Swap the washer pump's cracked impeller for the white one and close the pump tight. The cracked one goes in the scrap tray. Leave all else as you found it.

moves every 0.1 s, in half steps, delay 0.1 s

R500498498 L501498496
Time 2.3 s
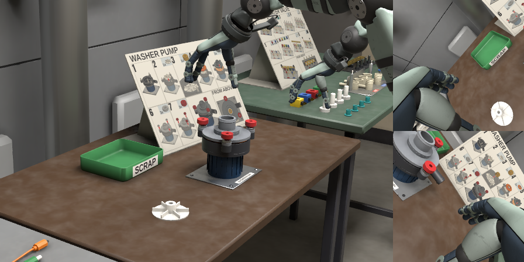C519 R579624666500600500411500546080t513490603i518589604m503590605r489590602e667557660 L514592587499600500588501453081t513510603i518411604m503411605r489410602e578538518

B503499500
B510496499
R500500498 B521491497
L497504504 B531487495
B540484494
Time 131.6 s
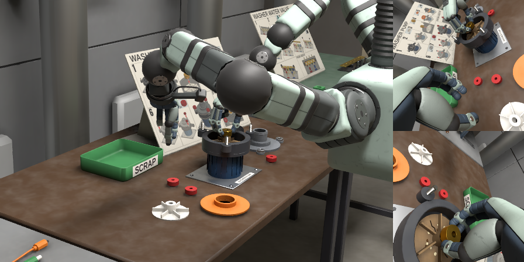C519 R524639645501600500417500444020t512523604i520556605m505556605r492534549e595550686 L491625588500600500495500400031t513482604i520439605m505439605r492466555e525575508

R502498498500376500500
R502498498500378500500
R502498498498378500500r499501499
R502498500498376500500
R504498499500376500500
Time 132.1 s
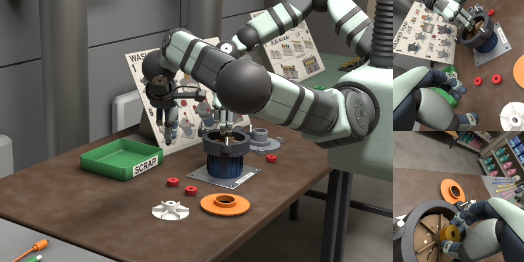C519 R524639645500600499515499401020t513523604i519557605m505555605r491535547e579560680 L491625588500600500495500400031t513482604i520439605m505439605r492466555e525575508

R504498499500378500500
R502498498500396498500t500508498i500496499m500497498
R502498498502442498500t500501500i500499500m500499500
R504498501502500500500t500499500i500501500m500501500
R504498501502564502500t499499500
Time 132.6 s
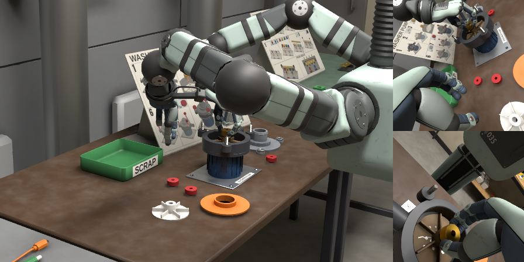C519 R524639645500600500582500442022t514522604i520558605m505556605r491536547e569565668 L491625588500600500495500400031t513482604i520439605m505439605r492466555e525575508

R506498503500606502500i500501500m500501500
R506498503500620500500t500499500i500502500m500502500
R506498501500622500500t501497500i500504500m500504500e570468570
R504498499500624500500i500502500m500504500
R502498498502622500500t500497500r500500501
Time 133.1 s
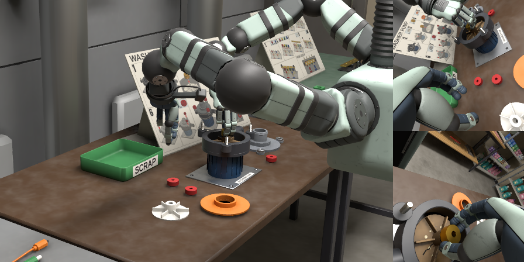C519 R524639645500600500499500400027t513520604i520560605m505559605r491536547e586556685 L491625588500600500495500400031t513482604i520439605m505439605r492466555e525575508

R502500498502622500500m500502500r500499504
R502500500502622502500i500501500e544466501
R502498500502622502500t499499500r500499505
R502498500502620502500r501499504
R502498500502618502500r501499504e482474434
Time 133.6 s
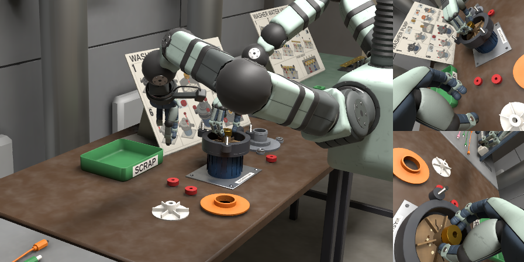C519 R524639645501600500410501457032t513517604i520561605m505562605r491534552e596546681 L491625588500600500495500400031t513482604i520439605m505439605r492466555e525575508

R500498500502616502500e460494437
R500498502502614502500
R500498500502612502500t500501500m501498500e446496382
R500498498502616502500t500505500i500496500m501495500
R501498496502614502500e444530398
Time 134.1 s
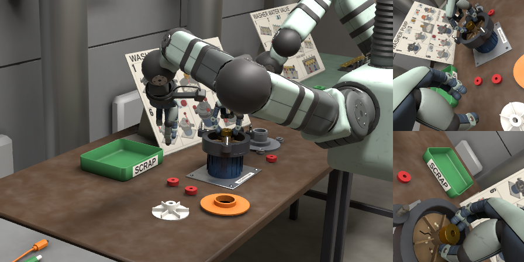C519 R524639645501600499417501555031t513517604i520562605m505561605r492534555e584545656 L491625588500600500495500400031t513482604i520439605m505439605r492466555e525575508

R503500496502574502500m500495500
R504502499500524500500t500499500i500497500m500495500
R504500503500462498500i500497500m500499499
R504500503498416498500i500497500m500500499
R506500501498396500500i500496500e540488606
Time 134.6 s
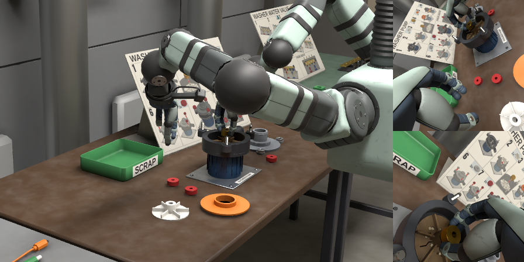C519 R524639644501600500432500573024t513519604i520556605m506557605r492534555e583545656 L491625588500600500495500400031t513482604i520439605m505439605r492466555e525575508

R504500501498392500500t500503500i500499500m500498500
R504500499498392500500t501508499i499497499m500495499r500500499
R504500499498394498500t501513497i499495498m499492498r500500497
R504500499498392500500t501513496i499494498
R502498498498390500500t500507498i500495499m500495498
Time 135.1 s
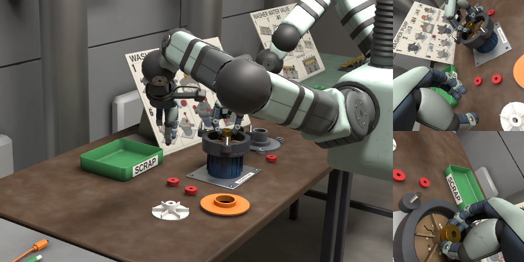C519 R524639645501600500401501486021t513523604i520556605m505556605r492534553e595551687 L491625588500600500495500400031t513482604i520439605m505439605r492466555e525575508

R502498498498392500500r500500498
R502498498500392500500r500500498e487542532
R502498498500392500500t500508498r500500498
R504498499498392500500t500510498m500495499r500500498
R504498499498392500500t500512497r500500498
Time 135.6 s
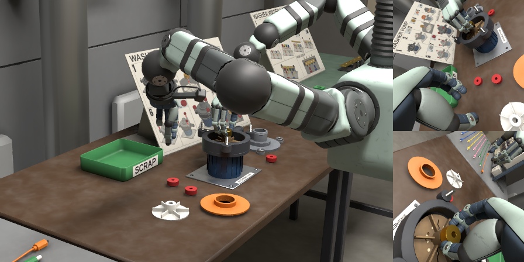C519 R524639645500600500456500410021t513521604i520555605m505555605r492534550e591560693 L491625588500600500495500400031t513482604i520439605m505439605r492466555e525575508

R504498501498398500500t500509498m500496499
R504498501500436500500t500503499i500499499m500499499r500500501
R504498499500484500500t500499500i500501500m500500499
R506498501500540500500t500499500m500501500
R506498501500582500500t500499500i500501500m500502500
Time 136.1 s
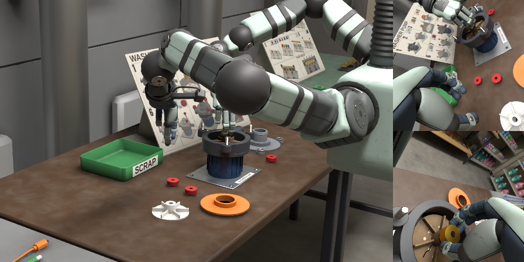C519 R524639645500600500508500400023t513520604i520556605m505555604r492534550e585561688 L491626588500600500495500400031t513482604i520439605m505439605r492466555e525575508

R506498501502602500500i500502500m500502500
R504498501502606500500t500497500i500504500m500504500
R502500498502608502500t500498500m500503500e536484514
R500500500502608502500m500502500
R502498502500608502500i500502500m500502500r500500501
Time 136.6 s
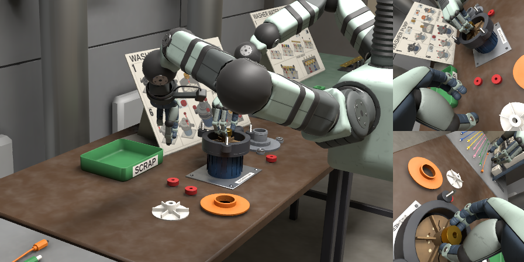C519 R524639645501600500425501434029t512518604i520560605m505560605r492534550e596556694 L491625588500600500495500400031t513482604i520439605m505439605r492466555e525575508

R502498500500608502500t500499500r500500503
R502498500502606502500r500500504
R500498500502608502500i500501500m500501500
R500498500502608502500r500500502e451476377
R500498500502608502500t500501500i500499500m500499500r500500502
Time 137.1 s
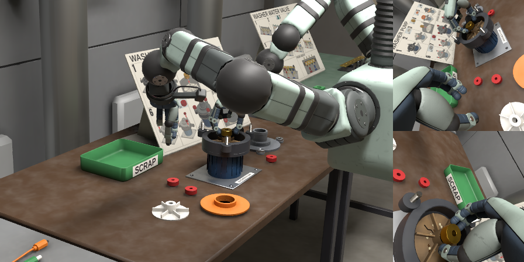C519 R524639645500600500403500525032t512517604i520562605m505562605r492534554e588545669 L491625588500600500495500400031t513482604i520439605m505439605r492466555e525575508

R502498500500608502500t500504500i500496500m500496500
R502498498500602502500
R504498499500566500500t500504500i500496500m500496500
R504500499t500503500i500496500m500496500
R504500501500504500500t500503500m500496500
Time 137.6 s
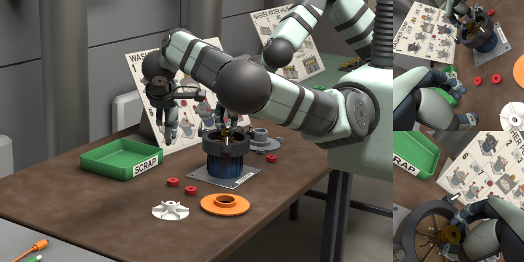C519 R524639644500600500448500585024t512521604i520557605m505558605r492534556e580548650 L491625588500600500495500400031t513482604i520439605m505439605r492466555e525575508

Rt500503500i500496500m500501500
Rt500502500i499500500m500499500
R502500498500492500500t501507498i499497499m500496498r500500498
R502500502500450500500t501511497i499495498m500493497
R503500505498406498500t500507498i499495499m500495498r500500497
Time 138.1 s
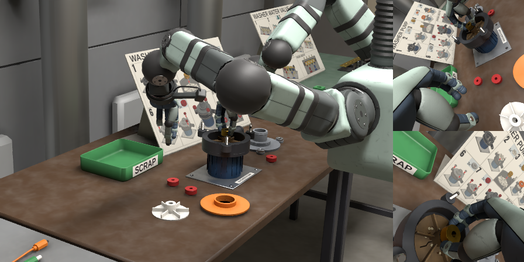C519 R524639644500600500444500583021t513523604i520556605m505557605r492534555e581547652 L491625588500600500495500400031t513482604i520439605m505439605r492466555e525575508

R505498505498386498500t500508498m500494499e545490621
R506500503498388500500t500510497i499495499r500500498e549504625
R504502503498388500500t499512497i499493498m500493498r500500498e553500596
R504500501498386500500r500500498e550500569
R504498501498382500500t498512497r500500498
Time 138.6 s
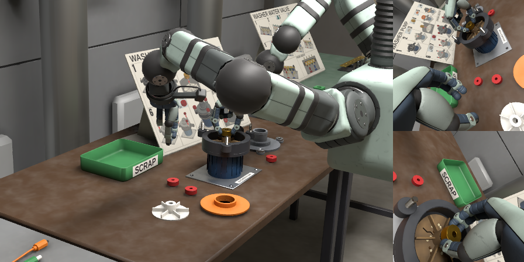C519 R524639645501600500400501497020t514523604i520555605m505556605r492534552e595545678 L491625588500600500495500400031t513482604i520439605m505439605r492466555e525575508

R502498500498376500500r500500498
R502500502498374500500
R502498502498376500500i500495499r500501498
R500498500498378500500
R500496500500378500500
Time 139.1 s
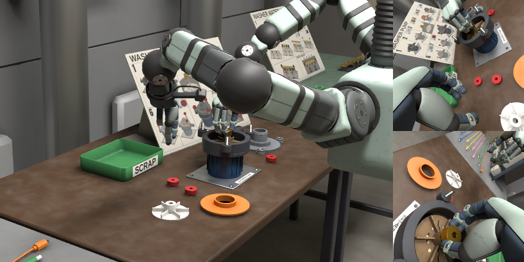C519 R524638645500600500458500409020t513523604i520555605m506556605r492534549e590555687 L491625588500600500495500400031t513482604i520439605m505439605r492466555e525575508

R500496500500376500500
R500496500500376500500r499501499
R500494498500378500500
R500494498500380498500
R502496498500412498500
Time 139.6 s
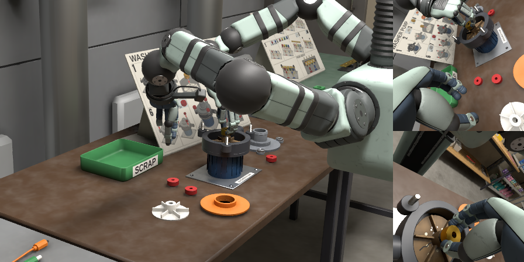C519 R524638645499600499562500422020t512523604i520554605m506556605r491535547e572563671 L491625588500600500495500400031t513482604i520439605m505439605r492466555e525575508

R502498500502458498500
hold
hold
hold
hold
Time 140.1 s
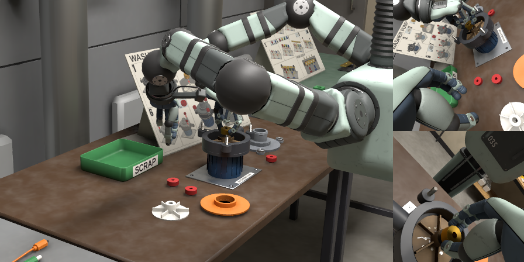C519 R524638645500600500582500443019t512523604i520554605m506556605r491536547e569565667 L491625588500600500495500400031t513482604i520439605m505439605r492466555e525575508

R502488498 L513500518
R504474499 L528502543
R506460503 L543502570
R510454512 L555504586
R528458541 L561506597
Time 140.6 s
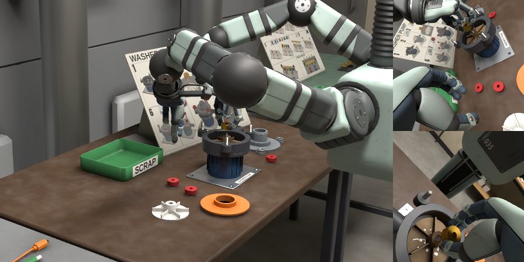C519 R524632645501600501582500443019t512523604i520554605m506556605r491536547e572562668 L497626599500600500495500400031t513482604i520439605m505439605r492466555e523570515

R547470570t502513497r500501499 L561504597
R558480590 L561504599
R562490593498500500500 L561504599
R562494595 L561506599
R562496595 L559506597e482480596
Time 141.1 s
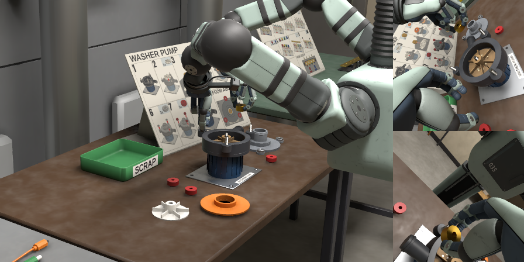C519 R537626665500600500582500443019t513523604i520554605m506556605r491536546e583553675 L512627625499600499495499400031t513482604i520439605m505439605r492466555e518560536

R562494595500500500500 L558510594
R562494595 L555518588502500498500
R560496593 L537530559
R559496588e517494509 L518538527
R547494570 L505528505
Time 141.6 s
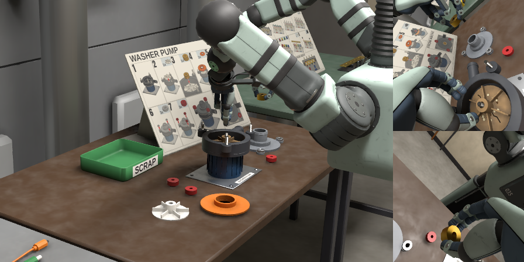C519 R552626691500600500582500443019t513523604i520554605m506556605r491536546e590548678 L524633646500600500495500400031t513482604i520439605m505439605r492466555e515559557

R535494548
R518498525
hold
hold
hold
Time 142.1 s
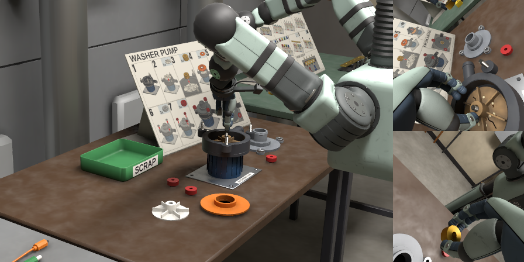C519 R558625700500600500582500443019t513523604i520554605m506556605r491536546e591548679 L524636646500600500495500400031t513482604i520439605m505439605r492466555e515559557

hold
hold
R501498496 L501498496
hold
hold
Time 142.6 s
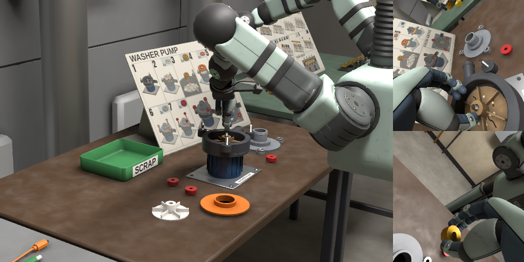C519 R558625700501600500582500443019t513523604i520554605m506556605r491536546e591548679 L524636645500600500495500400031t513482604i520439605m505439605r492466555e515559557

R502498498
hold
L502502498
R502498498 L502516498
L502530498t500499500i500502500m500501500
L502534498t500496500i500505500m500505500
L502528498i500505500
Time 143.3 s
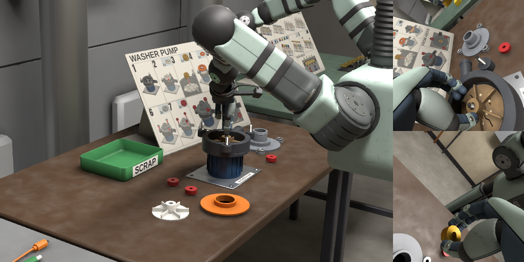C519 R558625700500600500582500443019t513523604i520554605m506556605r491536546e591548679 L524640645500600500495500400030t513482604i520440605m505439605r492466555e513562558

L502516498t500496500i500506500m500505500
Lt500496500i500506500m500505500
L500498498500500502500i500506500m500505500
Lt500496500i500501499m499500500
L500500498t500497499i500503499m500501499
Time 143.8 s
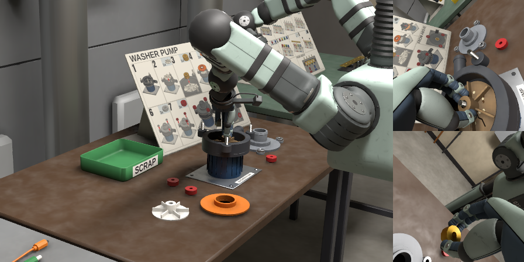C519 R558625700500600500582500443019t513523604i520554605m506556605r491536546e591548679 L524643646499600500495500400019t513477604i520446606m505445606r492466555e513562559

Lt500492498i499505498m500504498r500500498
Lt501487496i499509497m500507497
Lr500500497
L502496498i498509498m500507498
L502486498i498508498r500500498
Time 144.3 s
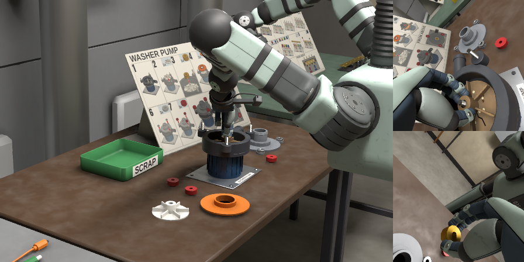C519 R558625700501600500582500443019t513523604i520554605m506556605r491536546e591548679 L524643645499600500495500400016t513476604i521447605m505446605r492466553e513562559

L502476498r500500498
L500466498r500500498
L500454498
L494434499t501487496r500500498
L482422501
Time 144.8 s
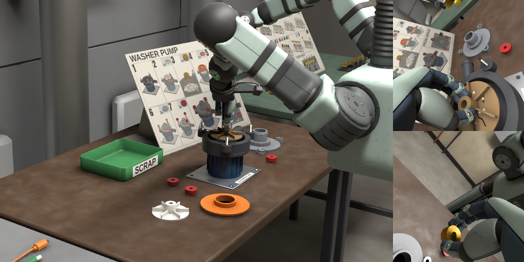C519 R558625700501600500582500443019t513523604i520554605m506556605r491536546e591548679 L524633645499600500495500400016t513476604i520448605m505447605r492466550e516558556

L449440504
L416472507r500499498e490514500
L395494507
L392504507
L395510507
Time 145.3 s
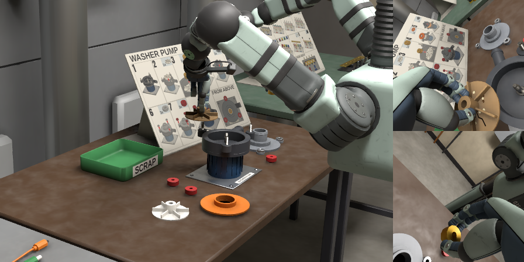C519 R557625700501600500582500443019t513523604i520554605m506556605r491536546e591548679 L505625647500600500495500400016t513476604i520448606m505447605r492465548e516558555

L400518506r500499499
L404530507
L408542507
L410552506
L414556506
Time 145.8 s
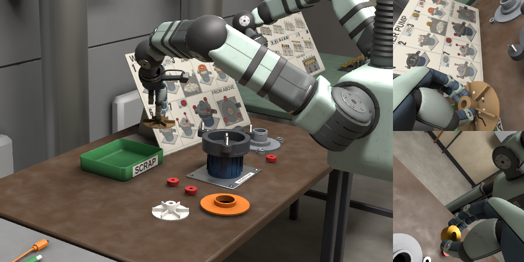C519 R558625700500600500582500443019t513523604i520554605m506556605r491536546e591548679 L476634649500600500495500400016t513476604i520448606m505447605r492464547e510569567

L418558505
L422556504
L439546502
L459534502
L480518501
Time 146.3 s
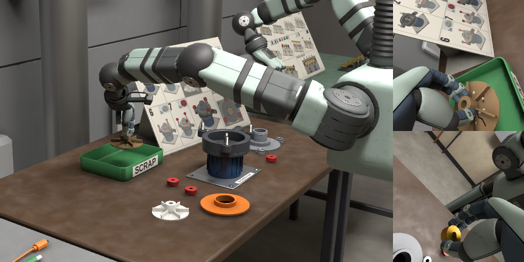C519 R557625700501600500582500443019t513523604i520554605m506556605r491536546e591548679 L458648651500600500495500400016t513476604i520448606m505447605r492464547e507585579

hold
hold
Rt502513496i499496499m499493498
hold
hold
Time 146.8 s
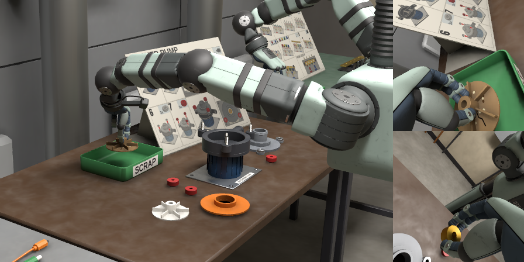C519 R558625700500600500582500443019t513524604i520555605m505557605r491536546e591548679 L457648651500600500495500400016t513476604i520448606m505447605r492464547e507586580

hold
L505498497
hold
hold
hold
L502510498
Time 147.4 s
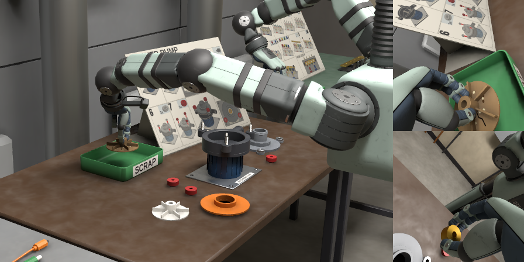C519 R558625700501600500582500443019t514524604i520555605m505557606r491536546e591548679 L457648651500600500495500400016t513476604i520448606m505447605r492464547e507586580

L502524498
L504536499
L504540499
Rt500512496i499494498m500492497 L505534497
L503524496
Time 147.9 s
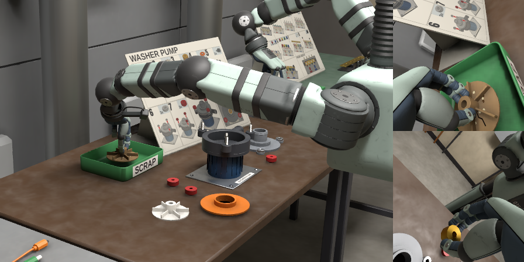C519 R557625700501600500582500443019t514524604i520555605m505557606r491536546e591548679 L457657651500600500495500400016t513476604i520447606m505447605r492464547e506591580

L502510498
hold
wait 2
L503500496
L503504496
L502508498
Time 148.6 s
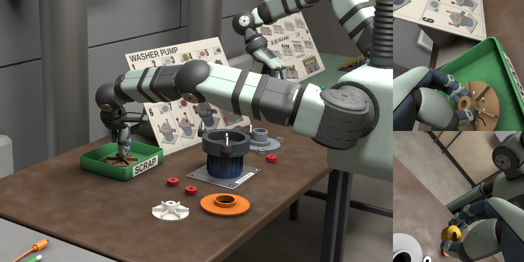C519 R558625700501600500582500443019t513523604i520555605m505556605r491536546e591548679 L457659651500600500495500400016t513476604i520448606m505447605r492464547e506592581

L504508499
L504508499
L502508498
L502508498
L505508497
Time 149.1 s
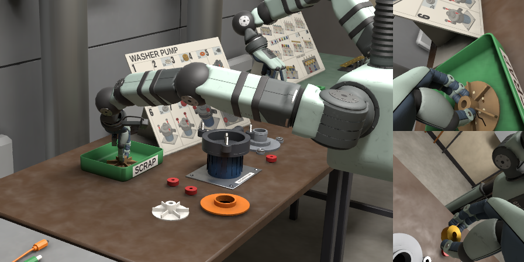C519 R558625700501600500582500443019t513523604i520555605m505556605r491536546e591548679 L457662651500600500495500400016t513476604i520448605m505447605r492464547e506594581

L505510497
L502498498
Rt499512497i499496499
L502498498
hold
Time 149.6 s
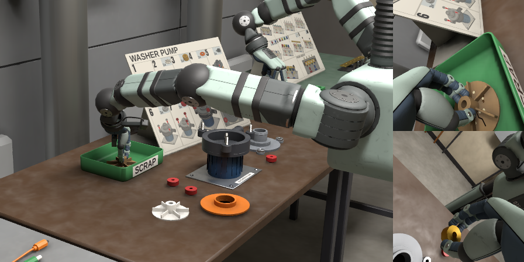C519 R557625700501600500582500443019t512523604i520555605m505556605r491536546e591548679 L457662651500600500495500400016t513476604i520448605m505447605r492464547e506594581

L505498497
hold
Lt501492498i499505498m500504498
Lt500499500i500501500m500501500
Lt500501500i500499500m500499500
hold
Lt500501500i500499500m500499500
Li500499500m500499500
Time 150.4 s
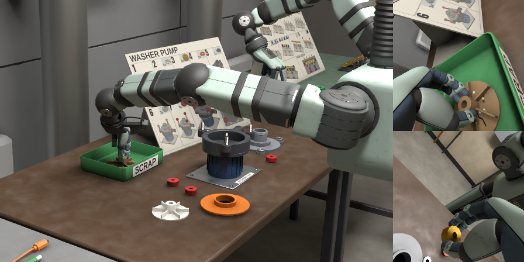C519 R558625700501600500582500443019t512523604i520555605m505556605r491536546e591548679 L457662651500600500495500400020t513478604i520446606m505445605r492464547e506594581

Lt500504500i500496500m500495500
Lt500505500i499492500m500493500r500501503
Li500494500r500501504
Rt502513496 Lt500501500i500497500m500498500r500500506
Lr500501505
Lr500501504
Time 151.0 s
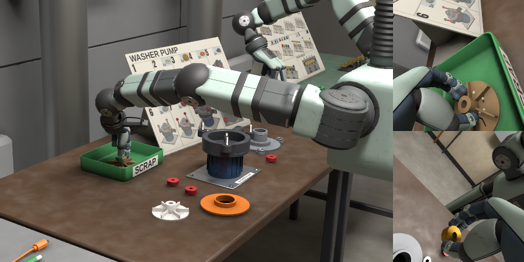C519 R558625700501600500582500443019t512524604i520555605m505556605r491536546e591548679 L457662651500600500495500400031t513482604i520439606m505439605r492465552e506594581

Lt500502500i500498500m500498500r500501503
Lm500498500
L505492497
L505484497
L503468494t500499500i500501500m500501500
L508448487
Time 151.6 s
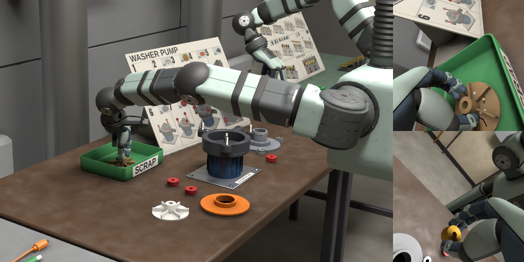C519 R558625700501600500582500443019t513524604i520555605m505556605r491536546e591548679 L457660651500600500495500400034t513484604i520437606m505437605r492466555e506591580

Rt500512497 L517442470
L530460442500496500500m500501500
L542482418500492500500
L550494405500488498500
L554500403500486498500
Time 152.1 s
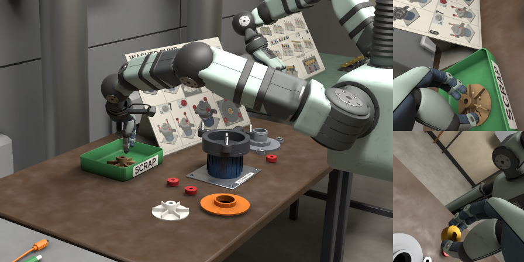C519 R558625700501600500582500443019t512523604i520555605m505556605r491536546e591548679 L464650638499600500499500400032t513483604i520438606m505439605r492466555e506576559

L554504403500482500500e512484388
L554504405500480500500e520490390
L552504405500480498500e527494395
L552504405500480498500e532502400
L552506405498480500500e536514400
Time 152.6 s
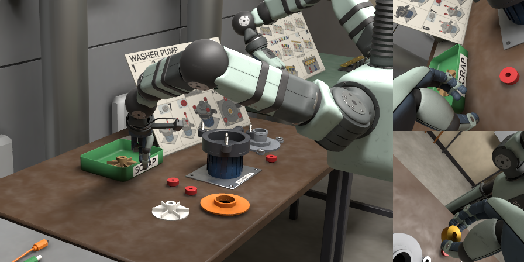C519 R558625700501600500582500443019t512523604i520555605m505556605r491536546e591548679 L477652612500600501516501401032t513483604i520438606m505439605r492466555e512573529

L552506405498482500500e543526397
L551506407498484500500
L546506414498488500500
L539504431500490500500
L528502454e532560450
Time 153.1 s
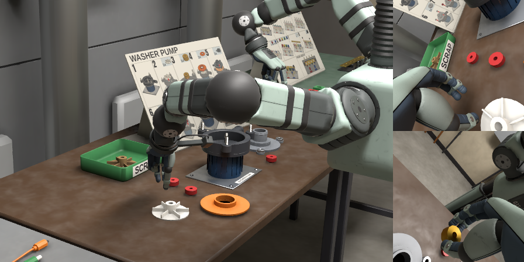C519 R558625700501600500582500443019t512523604i520555605m505556605r491536546e591548679 L490654589499600501530501405032t513483604i520438606m505439605r492466555e525586503

L514502478e513532480
Le500506498
L502498500
hold
L504502499
